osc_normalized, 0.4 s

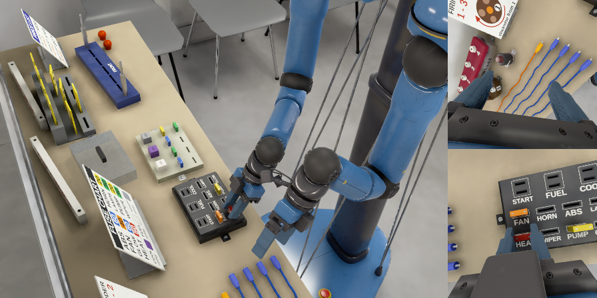R 423 17 56, 49 0 -87, -1 -100 0, 28. L 459 271 256, 50 7 -87, -81 -33 -49, 94. Base. Camera 846 779 1216, -32 -61 -72, -89 45 1

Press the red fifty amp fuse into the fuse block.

[0.000, 0.000, 0.000, 0.000, 0.000, 0.000, 0.09, 0.000, 0.000, 0.000, 0.000, 0.000, 0.000, -1.00, 0.000, 0.000, 0.000]
